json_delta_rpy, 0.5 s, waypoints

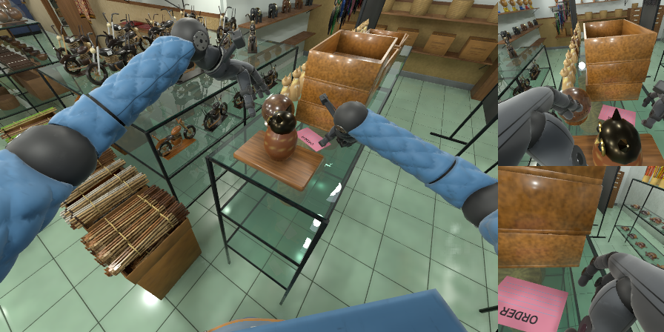R 580 -379 1130, 39 16 -91, 27 -96 -5, 39, tips 17 8 116, 27 84 117, 6 44 75, -13 40 66. L 597 -122 1290, -24 -44 -86, -90 44 2, 96, tips 17 13 122, 29 -106 123, 6 -107 125, -18 -107 121. Camera 101 -15 1562, 69 -11 -72, -16 -99 0

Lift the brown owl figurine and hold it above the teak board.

{"right": {"position": {"x": 77.0, "y": 24.9, "z": -22.5}, "rotation": {"roll": -0.2, "pitch": -0.5, "yaw": 0.2}, "thumb": {"thumb_x": 0.1, "thumb_y": -0.1, "thumb_z": 0.0}, "index": {"index_x": -0.2, "index_y": 0.2, "index_z": 0.0}, "middle": {"middle_x": 0.0, "middle_y": 0.1, "middle_z": -0.2}, "ring": {"ring_x": -0.1, "ring_y": 0.0, "ring_z": 0.1}}, "left": {"position": {"x": 8.6, "y": -24.8, "z": -8.9}, "rotation": {"roll": -5.0, "pitch": 1.1, "yaw": -3.7}}}
